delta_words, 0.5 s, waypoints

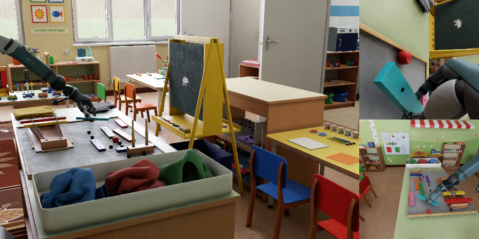R -440 475 1927, 51 83 -23, 40 0 92, 15, tips 16 25 124, 15 65 125, 6 43 65. Base. Camera 534, 0 25 97, 100 0 0

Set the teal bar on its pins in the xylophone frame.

R up 66 tipaway 0 close 14t501518495i503482494m500501498 B500500500
